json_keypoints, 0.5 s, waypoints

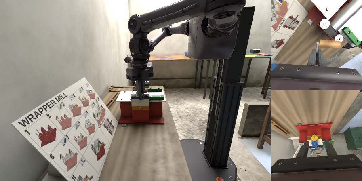R 423 -120 165, 0 77 -64, -100 1 0, 47. L 437 335 201, 1 1 -100, -79 -61 -1, 7. Base. Camera 406 954 440, 8 -94 -34, -100 -7 -4
{"right": {"points": [422.5, -212.5, 241.8, 456.6, -120.2, 165.3, 389.5, -119.8, 165.3]}, "left": {"points": [436.2, 333.7, 321.0, 426.4, 326.4, 200.9, 447.6, 342.9, 201.2]}, "base": [0.0, 0.0, 0.000]}

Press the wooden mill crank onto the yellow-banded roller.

{"right": {"points": [407.0, -257.1, 270.2, 440.0, -229.2, 153.3, 373.0, -229.0, 153.7]}, "left": {"points": [447.8, 229.1, 327.0, 441.7, 221.7, 207.0, 453.8, 237.6, 207.1]}, "base": [0.0, -0.1, -0.001]}
